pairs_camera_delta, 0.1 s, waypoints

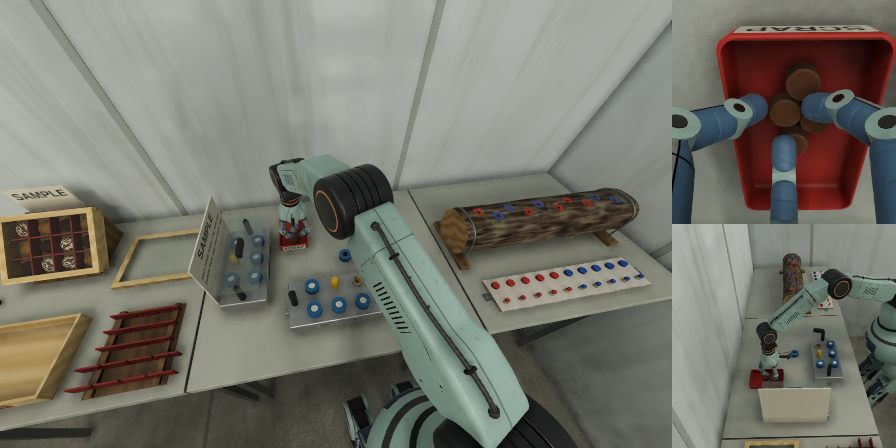R -143 27 856, 0 66 75, -93 -28 24, 28, tips 0 -22 146, 19 11 146, -19 11 146. Base. Camera 1519, 0 -66 -75

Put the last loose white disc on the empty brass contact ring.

position x=+0 y=+0 z=-1 grip=+2 thumb thumb_x=+0 thumb_y=-1 thumb_z=+0 index index_x=+0 index_y=+0 index_z=+0 middle middle_x=-1 middle_y=+0 middle_z=+0 | base forward=+0 left=+0 turn_left=+0.0
